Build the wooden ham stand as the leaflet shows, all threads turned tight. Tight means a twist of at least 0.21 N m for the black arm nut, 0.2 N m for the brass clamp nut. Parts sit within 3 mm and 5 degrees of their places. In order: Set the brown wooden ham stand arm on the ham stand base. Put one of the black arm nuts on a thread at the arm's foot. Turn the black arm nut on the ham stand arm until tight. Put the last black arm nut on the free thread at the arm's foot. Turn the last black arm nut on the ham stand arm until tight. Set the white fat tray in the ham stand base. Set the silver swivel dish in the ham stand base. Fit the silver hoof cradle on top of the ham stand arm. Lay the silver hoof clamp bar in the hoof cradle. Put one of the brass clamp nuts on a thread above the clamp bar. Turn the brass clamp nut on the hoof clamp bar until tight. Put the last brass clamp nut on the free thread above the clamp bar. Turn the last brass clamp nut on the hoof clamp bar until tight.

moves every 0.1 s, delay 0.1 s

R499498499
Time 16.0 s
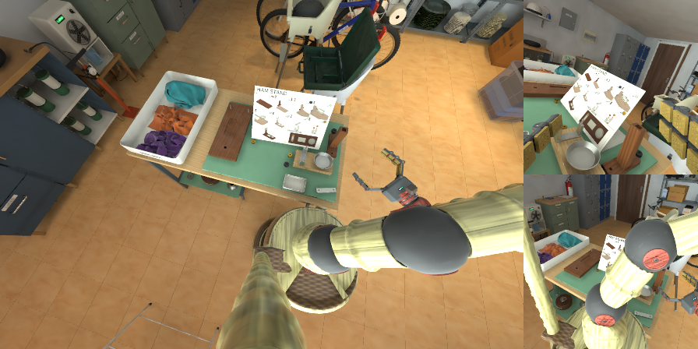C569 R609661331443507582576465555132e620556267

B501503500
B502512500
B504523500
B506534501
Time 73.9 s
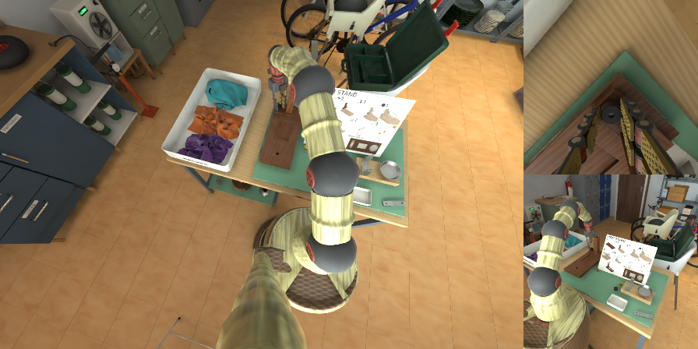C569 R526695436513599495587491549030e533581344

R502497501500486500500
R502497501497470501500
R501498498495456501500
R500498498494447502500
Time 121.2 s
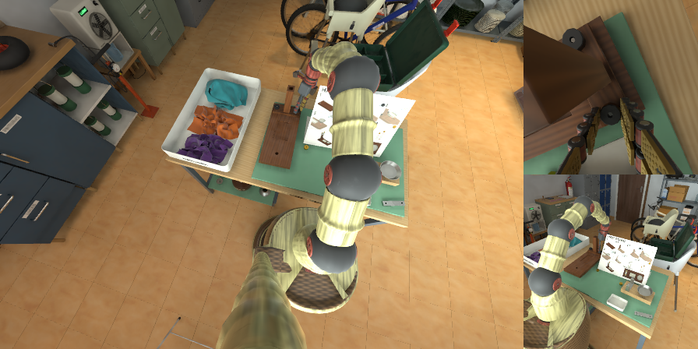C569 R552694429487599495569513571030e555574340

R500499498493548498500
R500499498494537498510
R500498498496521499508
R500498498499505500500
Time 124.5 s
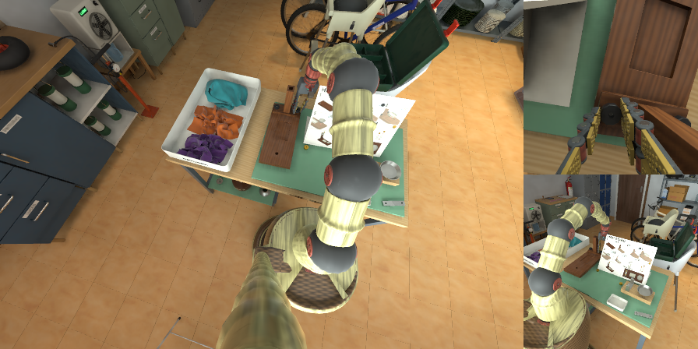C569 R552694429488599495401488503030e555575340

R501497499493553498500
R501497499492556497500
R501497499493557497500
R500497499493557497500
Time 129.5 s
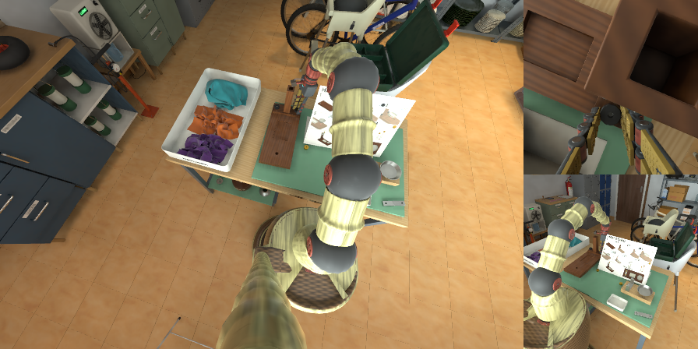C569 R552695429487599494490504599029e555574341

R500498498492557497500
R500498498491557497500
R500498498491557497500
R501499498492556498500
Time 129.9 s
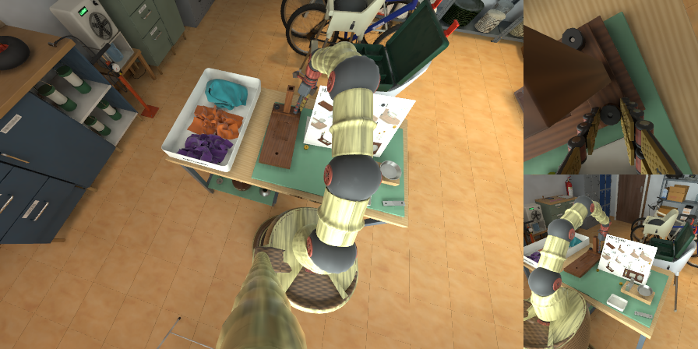C569 R552695429488599495569512571030e555573340

R501499498493548498500
R500499498494537499510
R500498498496521499509
R500498498499505500500
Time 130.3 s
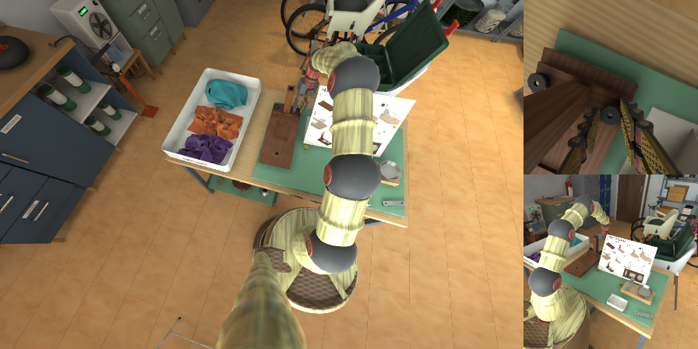C569 R552695429487599495598513514030e555574341

R500498498502486501500
R500498498504470502500
R501498499506456503500
R501499499507447503500
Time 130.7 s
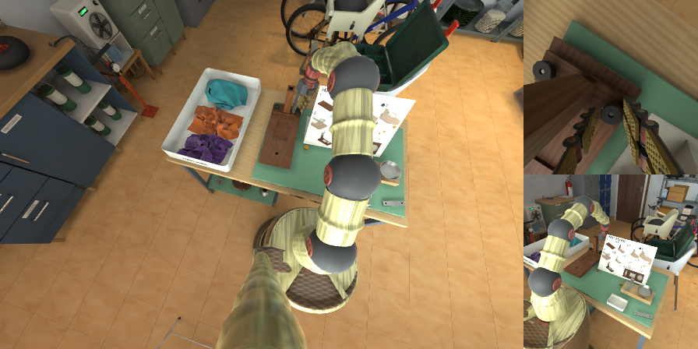C569 R552694429487599495590514541039e555574341

R501499499507444503500
R501498499507443503500
R501498498508443503500
R501498498508443504500
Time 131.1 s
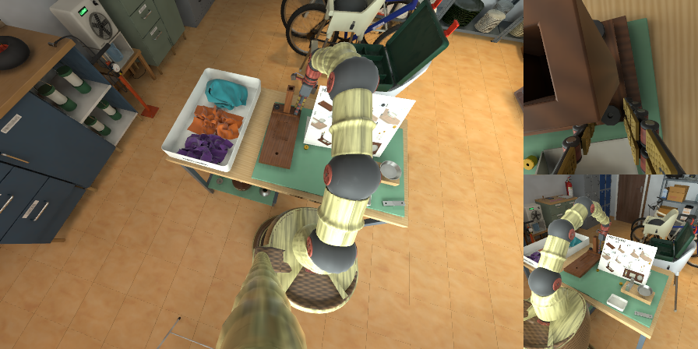C569 R552695429487599494528509596039e555574341

R501498498508443503500
R501498499508443503500
R500498499507443503500
R501498499507443503500
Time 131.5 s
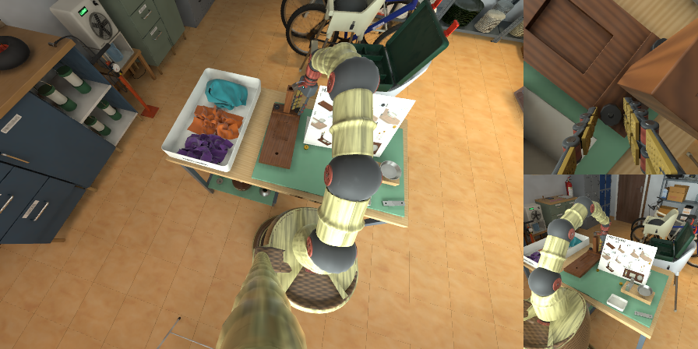C569 R552695429487599495445497583039e555574340

R501499499507443503500
R501498499508445503500
R501498499507452503500
R501498498505462502488
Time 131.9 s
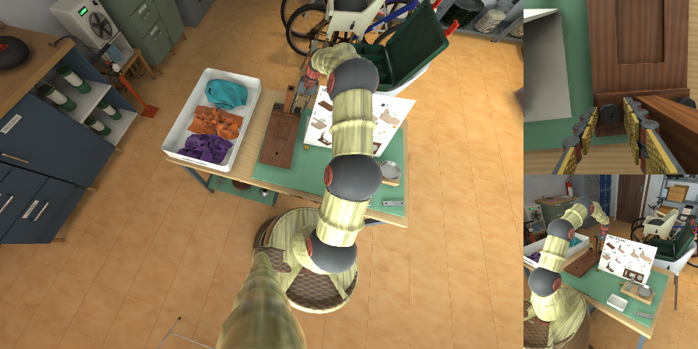C569 R552695429487599495402488515039e555575340

R501498498503479501500
hold
hold
hold
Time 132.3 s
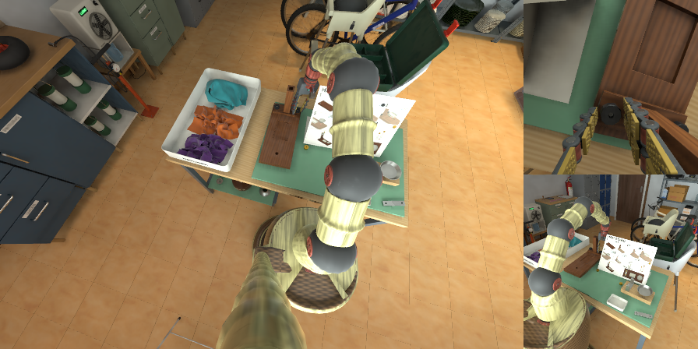C569 R552695429488599495402487488039e555574340

hold
R500498499
hold
R500498499500500501496
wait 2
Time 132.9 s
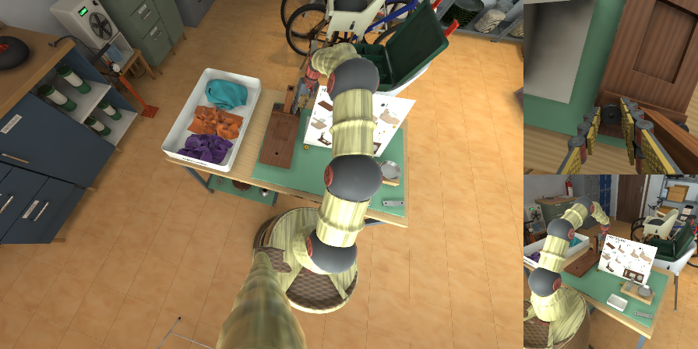C569 R552695429487599495402487488030e555574340

R500498499498514500500
R500498499496531499500
R500498499494544498500
R500498499493553497500
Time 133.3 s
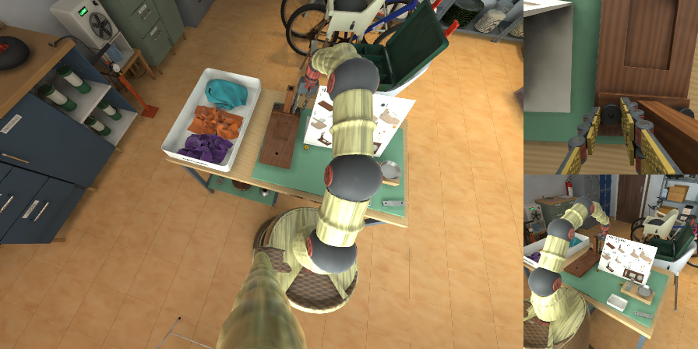C569 R552695429487599495403488519030e555574340

R500498499492556497500
R500498499492557497500
R501498499493557497500
R501498499493557497500
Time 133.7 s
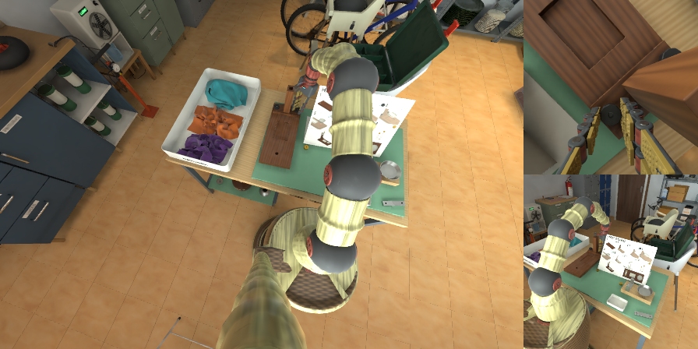C569 R552695429487599494449499586029e555575341

R501498499492557497500
R501498499492557497500
R501498498492557497500
R500498498492558497500
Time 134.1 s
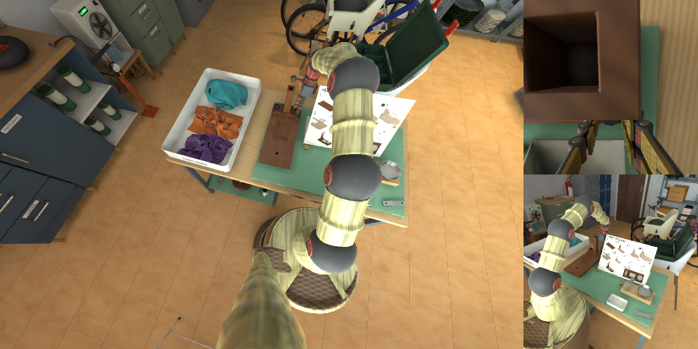C569 R552695429487599495532509594030e555574340

R500498498491558497500
R500498498492555498500
R500498498493548498500
R500498498494538498510
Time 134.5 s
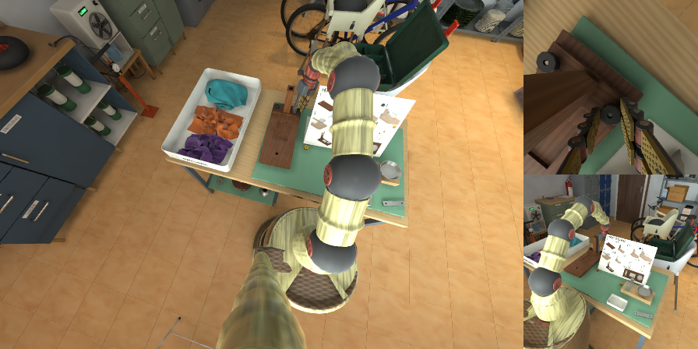C569 R552695429487599495592513538030e555574340

R500498498496521499509
R500498498499504500500
R500498498502486501500
R501498498504470502500
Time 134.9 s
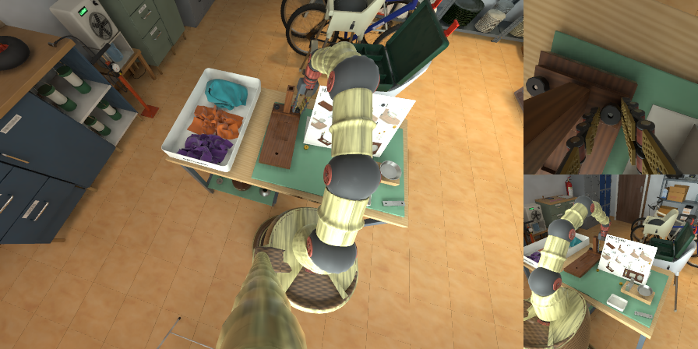C569 R552695429488599495598513515035e555574340

R501498499505456503500
R501499499506448503500
R501499499507444503500
R501498499508443504500
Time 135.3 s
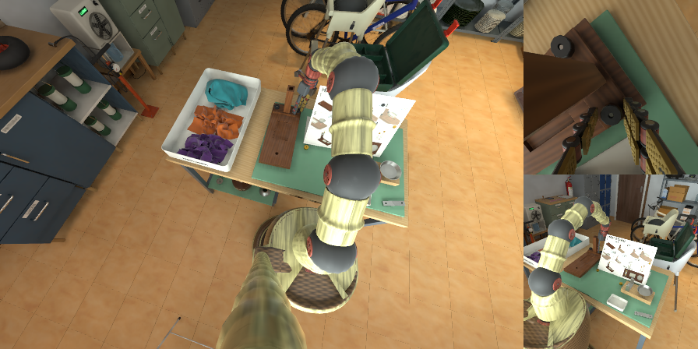C569 R552695429488599494566513574039e555574341

R501498499508443504500
R501498499508443503500
R500498499508443503500
R500498498507443503500
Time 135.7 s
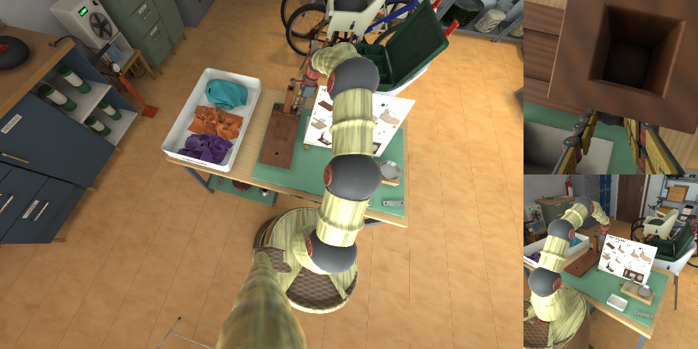C569 R552695429487599495485503599039e555574341

R501498498507443503500
R501499499508443504500
R501499499508443504500
R501498498507444503500
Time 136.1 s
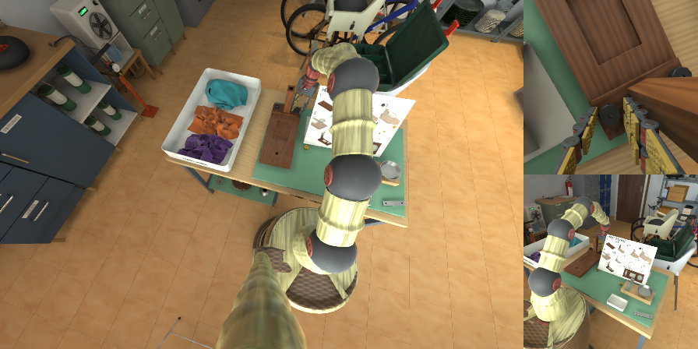C569 R552695429487599494416492553039e555575340

R501497499506452502500
R501498499505463502488
R501498499503479501500
hold
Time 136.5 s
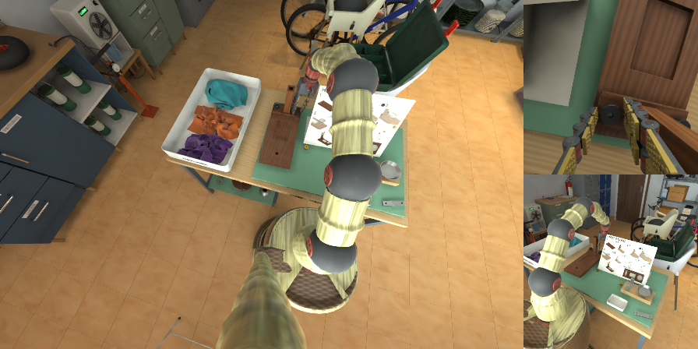C569 R552695429487599494401487490039e555575341

hold
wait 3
R500498498500500501496
hold
hold
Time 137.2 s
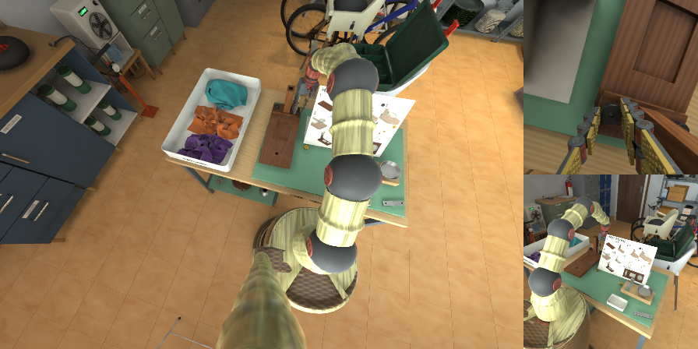C569 R552695429487599494402487488030e555575340

R500498498498515500500
R500498498496531499500
R500498499494544498500
R500498499493553497500
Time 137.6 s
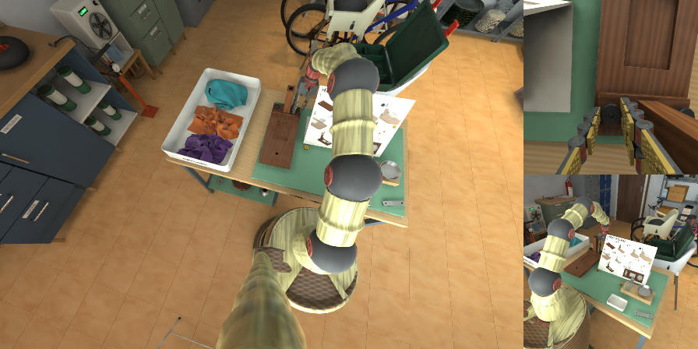C569 R552695429487599494402488519030e555574340

R500498498492556497500
R500498498493557497500
R500498499493557497500
R500498499492557497500
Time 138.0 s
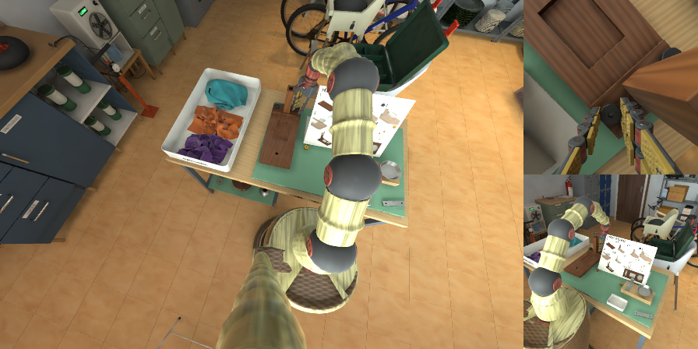C569 R552695429488599495449498586029e555574340

R500498499492557497500
R500499498492557497500
R500499498492558497500
R500499498492558497500
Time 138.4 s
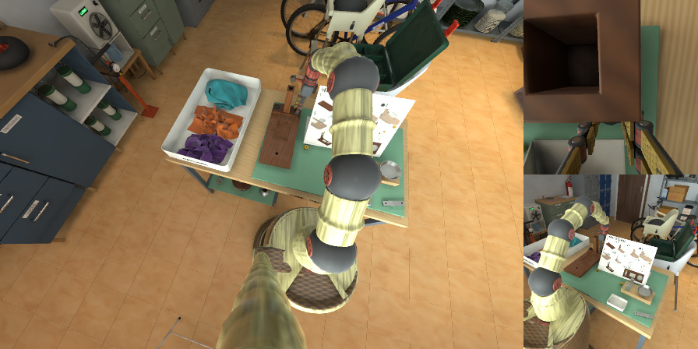C569 R552695429488599495533509594030e555574340

R500499498492557498500
R500499498492555498500
R500499498493548498500
R500499498494538499510
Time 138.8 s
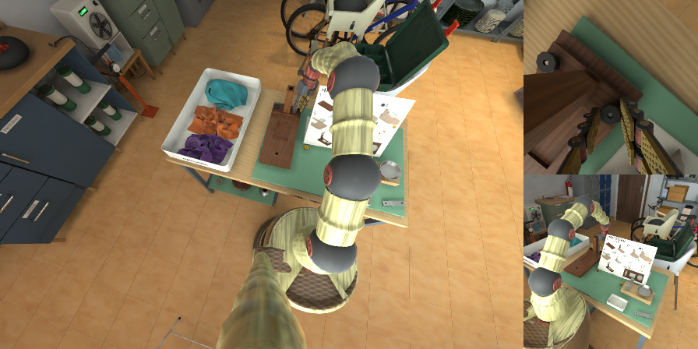C569 R552695429488599495592513538030e555574340

R500499498496521500508
R500499498499504500500
R500499498502486501500
R500499498504471502500
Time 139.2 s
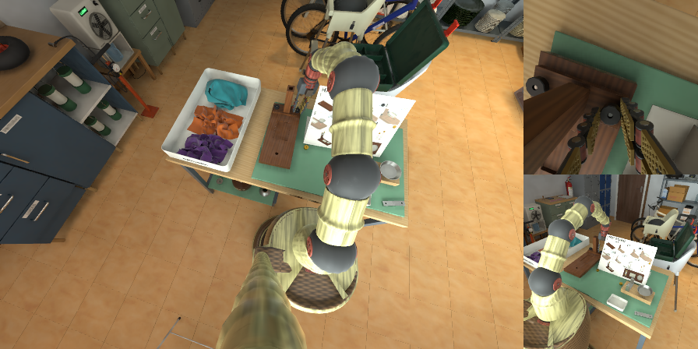C569 R552695429488599495598513516032e555574341

R501498499505457503500
R501498499507447503500
R501499499508444503500
R501498498508443503500
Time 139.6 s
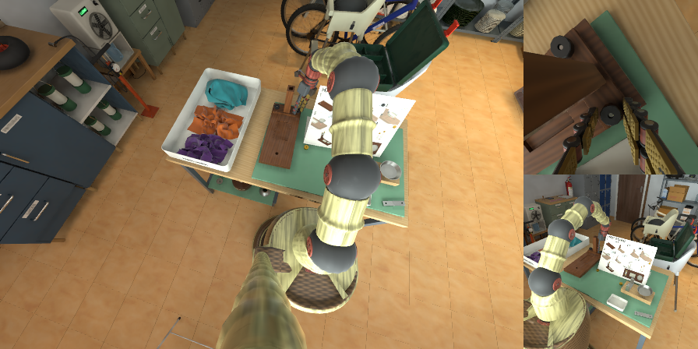C569 R552695429487599494565513575038e555574341

R501498499507443503500
R501498499507443503500
R501499499507443504500
R501498498507444504500
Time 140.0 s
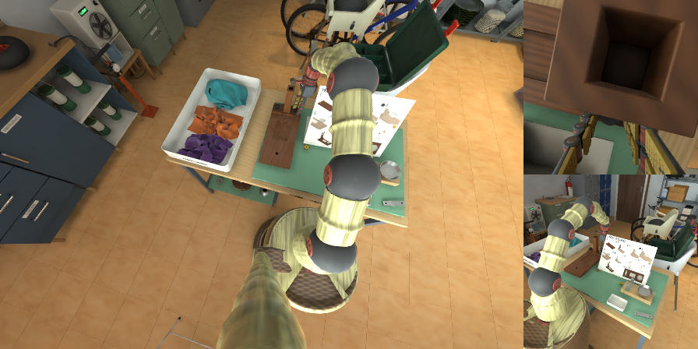C569 R552695429487599494485504599038e555574341

R501498498507452503500
R500498498506463502489
R500499498503479501500
hold
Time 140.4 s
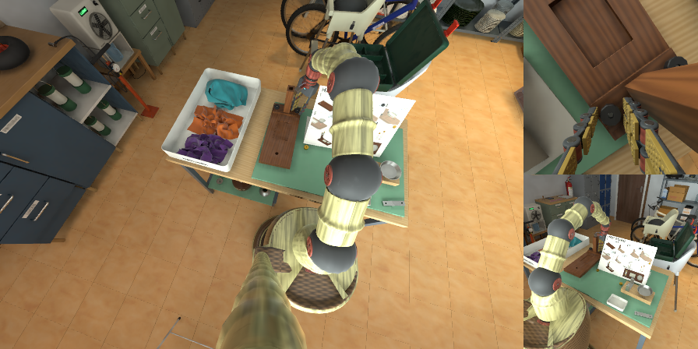C569 R552695429487599495429495570038e555574340

R501498500
hold
hold
hold
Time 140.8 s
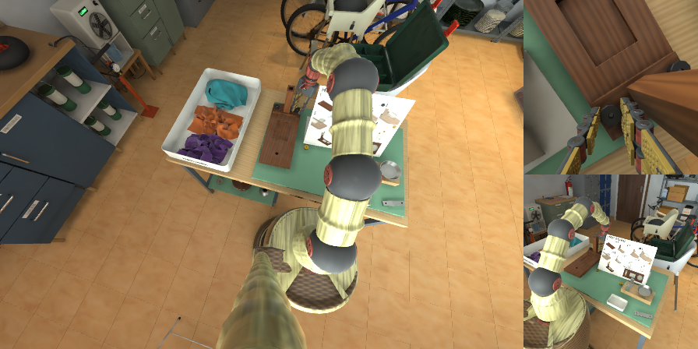C569 R552695429487599494427495568030e555575341

R501498499500500500496
hold
hold
R501498499499512500500
R501498499498525499490
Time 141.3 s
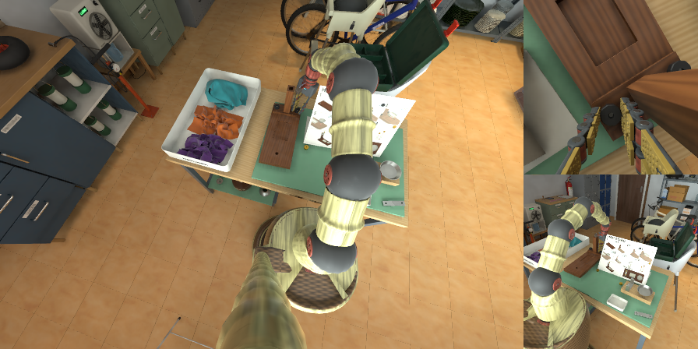C569 R552695429488599494429495570030e555575341

R500498499496535498500
R500498499494542498500
R500498499494545498500
R500498498494544498500
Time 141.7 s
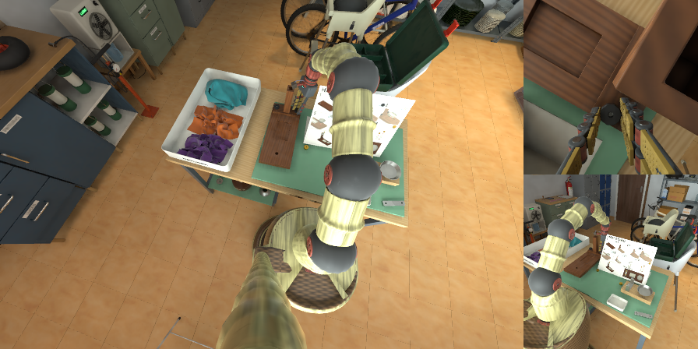C569 R552695429487599495477502597029e555574341

R500498498494538498500
R500498498494532499500
R500498499494528499500
R500498498494527499500
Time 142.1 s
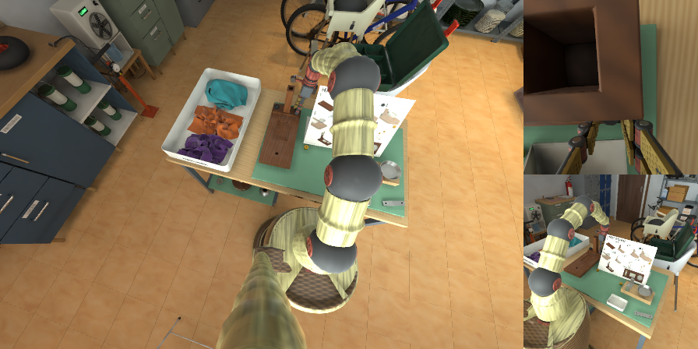C569 R552695429488599497530507595029e555573340

R500498498494526500500
R500498498495527500500
R500498498495527500500
R500498499495526500500
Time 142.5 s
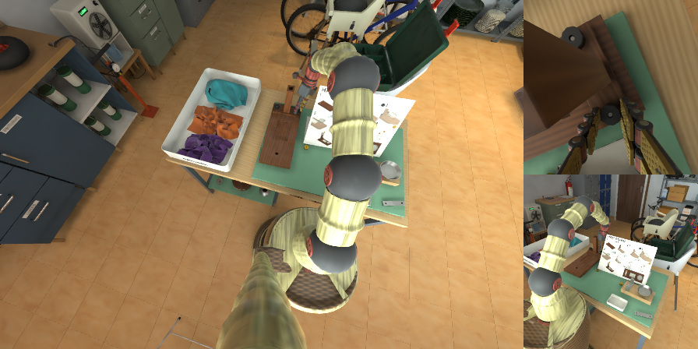C569 R552695429488599496564511576029e555573340

R500498498496517500500
R501498498
hold
hold
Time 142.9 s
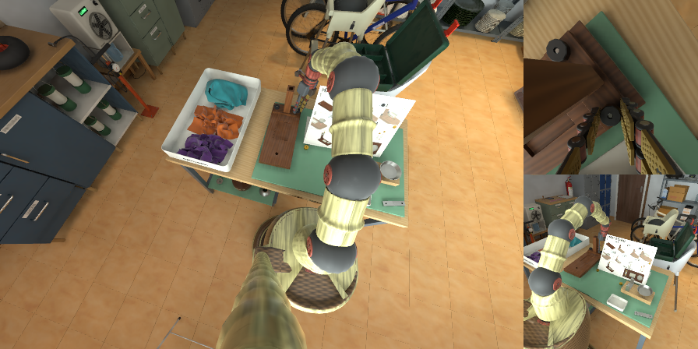C569 R552695429488599495577513563030e555574340

R501498497499502500510
R501498497499502500508
hold
R501498497499501501500
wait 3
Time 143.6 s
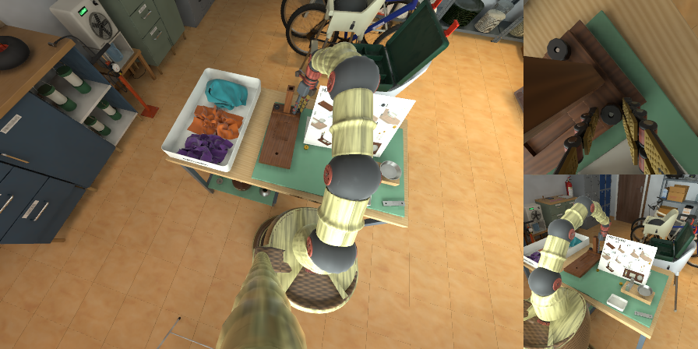C569 R552695429487599495577513562038e555574340

hold
hold
R502486500
R504473501
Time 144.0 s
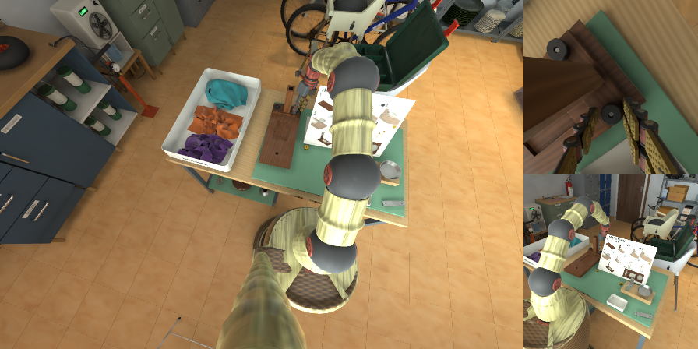C569 R552695429487599494577514562038e555574341

R505463500
R504460498
R504452498
R504446497
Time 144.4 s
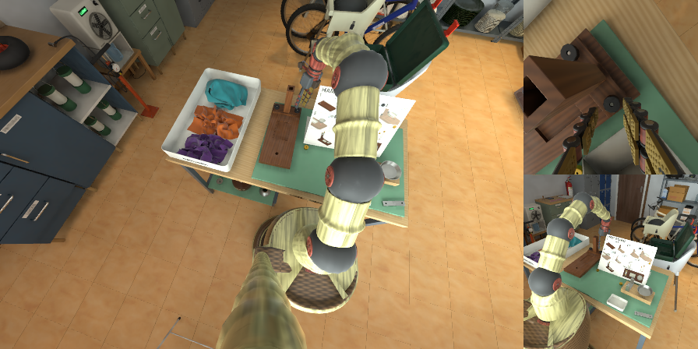C569 R554682429487599495577514562038e555568337

R504443497
R504443496
R504443496
R504443496
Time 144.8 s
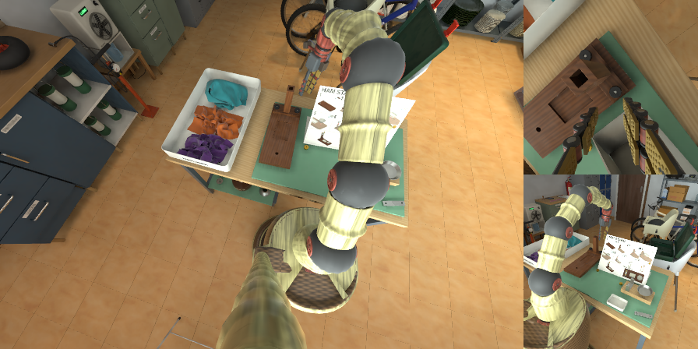C569 R555658428487599495577513562038e556558331

R505444493
R508447486499498499500
R514461473500494497500
R519479460500491495500
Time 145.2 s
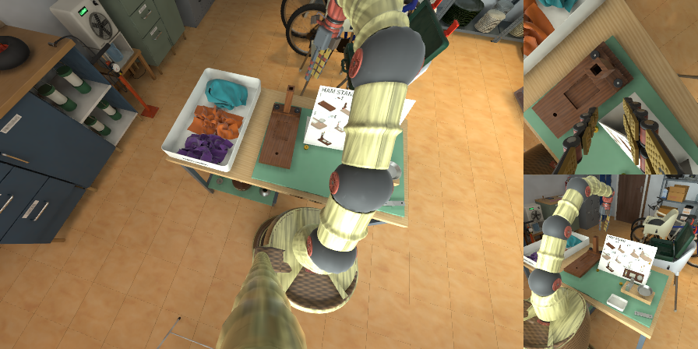C569 R557634425488599494577513563038e556550325

R522500453499490495500
R522515453499490495500
R521526455499490494500
R521527456499490494500
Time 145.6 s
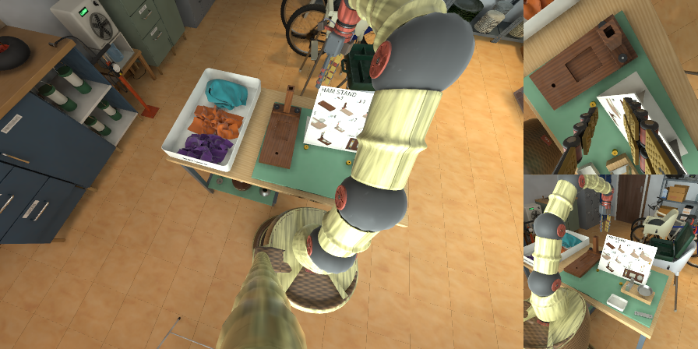C569 R565633408496600493568508573038e556539311

R521526455499489494500
R521525454499490494540
R520524454499490495540
R521523454499491495540
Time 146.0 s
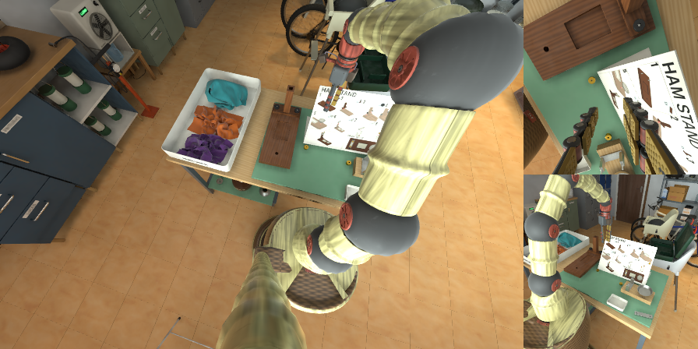C569 R574645388506600493556503583038e556533298

R522521453500492495540
R523518452500492496540
R524513451499494497540
R525510451499496497540
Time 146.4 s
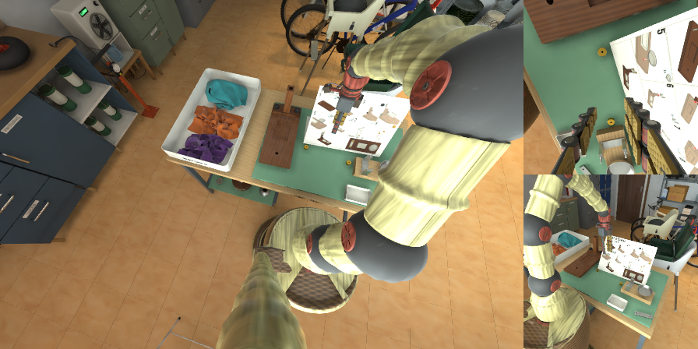C569 R583655368513599494545500589045e556529286

R526510452499497497540
R526513452499497498540
R525519454498497498533
R524524456498497497500
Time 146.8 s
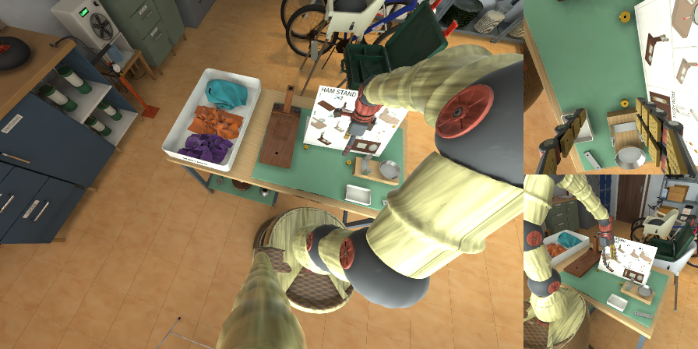C569 R594661348516598494539499592080e557527274

R523529459499496497500
R522532461499496497500
R521534462498497497500
R521534463498497497500
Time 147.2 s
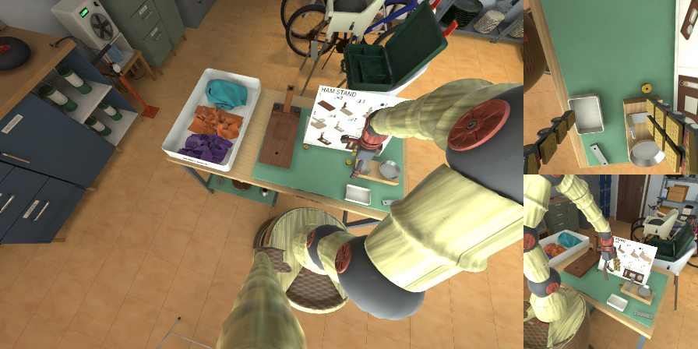C569 R604674330520598494534499594104e559528271

R522534463499496497500
R521534464499496497500
R517528469499497497500
R513520477499498498500
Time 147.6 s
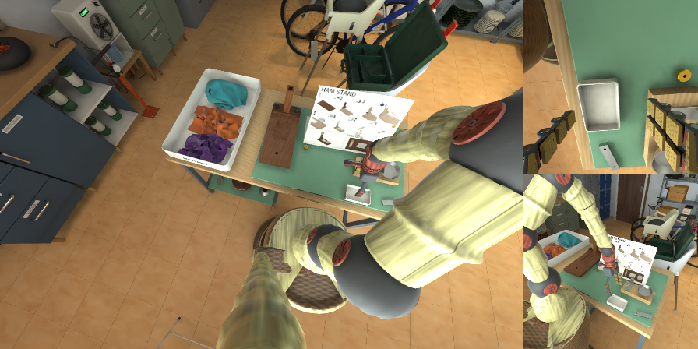C569 R613689314523597493528500596104e566533274

R507510488
hold
R500498500500500499500
hold
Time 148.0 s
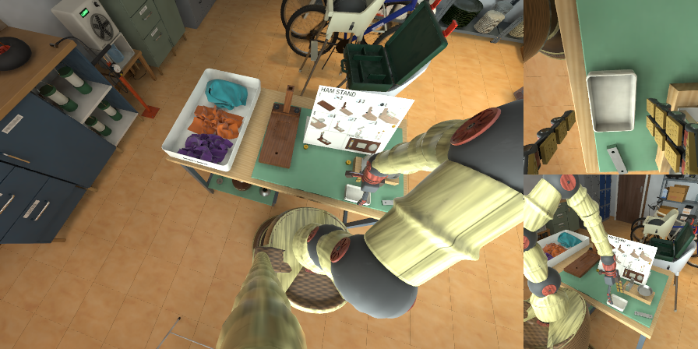C569 R616695308524597493527500596104e568536274

R501500499500500499486
R503510499
R504520500
R504520499
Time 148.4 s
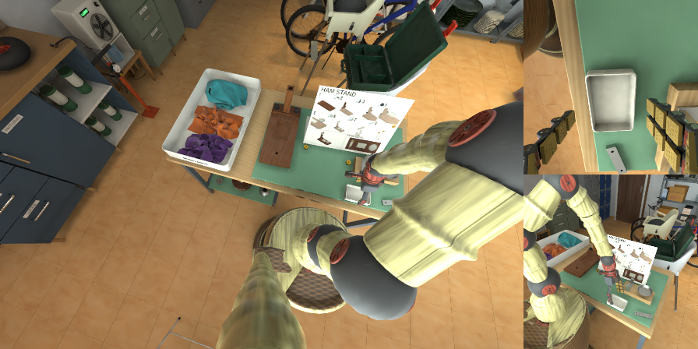C569 R617697308525596493526500596104e569538275

R503513499
R502505498
R500501498
hold
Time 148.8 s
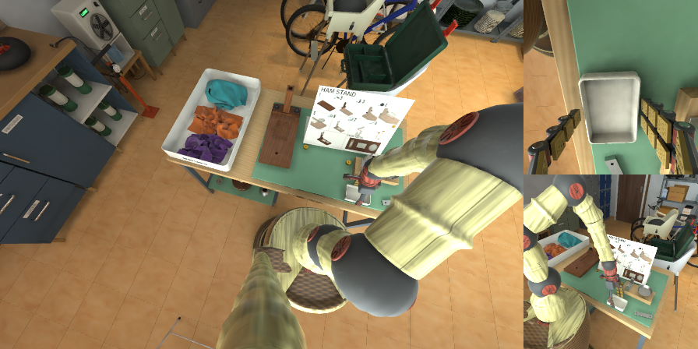C569 R618704308525597493526500596090e572543278

R499498500500500500487
hold
hold
hold
